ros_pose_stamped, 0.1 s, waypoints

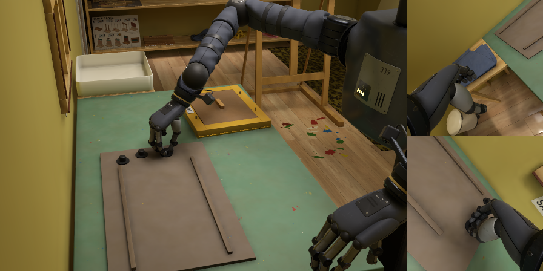R 565 -278 25, 0 0 -100, 98 18 0, 9, tips 15 34 124, 24 58 125, 6 59 125, -10 40 63, -21 40 57. L 470 390 173, 1 0 -100, -98 17 -1, 72, tips 15 -3 125, 21 -90 125, 4 -91 125, -12 -91 122, -28 -93 108. Camera 865 808 688, -31 -82 -48, -93 35 0
right_pose: {position: {x: 0.5651, y: -0.2783, z: 0.0254}, orientation: {x: 0.640, y: 0.768, z: 0.000, w: 0.002}}
right_gripper: {position: 0.0094}
right_thumb: {thumb_x: 0.0154, thumb_y: 0.0344, thumb_z: 0.1241}
right_index: {index_x: 0.0241, index_y: 0.0585, index_z: 0.1250}
right_middle: {middle_x: 0.0057, middle_y: 0.0592, middle_z: 0.1251}
right_ring: {ring_x: -0.0096, ring_y: 0.0399, ring_z: 0.0627}
right_little: {little_x: -0.0209, little_y: 0.0395, little_z: 0.0567}
left_pose: {position: {x: 0.4704, y: 0.3902, z: 0.1734}, orientation: {x: -0.643, y: 0.766, z: -0.004, w: 0.001}}
left_gripper: {position: 0.0724}
left_thumb: {thumb_x: 0.0149, thumb_y: -0.0031, thumb_z: 0.1248}
left_index: {index_x: 0.0210, index_y: -0.0903, index_z: 0.1253}
left_middle: {middle_x: 0.0041, middle_y: -0.0907, middle_z: 0.1252}
left_ring: {ring_x: -0.0124, ring_y: -0.0913, ring_z: 0.1216}
left_little: {little_x: -0.0279, little_y: -0.0931, little_z: 0.1078}

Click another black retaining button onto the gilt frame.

right_pose: {position: {x: 0.5653, y: -0.2783, z: 0.0252}, orientation: {x: 0.642, y: 0.767, z: 0.000, w: 0.002}}
right_gripper: {position: 0.0000}
right_thumb: {thumb_x: 0.0169, thumb_y: 0.0504, thumb_z: 0.1184}
right_index: {index_x: 0.0223, index_y: 0.0503, index_z: 0.1220}
right_middle: {middle_x: 0.0053, middle_y: 0.0494, middle_z: 0.1203}
right_ring: {ring_x: -0.0097, ring_y: 0.0399, ring_z: 0.0603}
right_little: {little_x: -0.0200, little_y: 0.0395, little_z: 0.0551}
left_pose: {position: {x: 0.4697, y: 0.3904, z: 0.1724}, orientation: {x: -0.642, y: 0.766, z: -0.005, w: 0.000}}
left_thumb: {thumb_x: 0.0154, thumb_y: -0.0037, thumb_z: 0.1248}
left_index: {index_x: 0.0210, index_y: -0.0905, index_z: 0.1253}
left_middle: {middle_x: 0.0041, middle_y: -0.0900, middle_z: 0.1249}
left_ring: {ring_x: -0.0124, ring_y: -0.0910, ring_z: 0.1216}
left_little: {little_x: -0.0275, little_y: -0.0931, little_z: 0.1077}
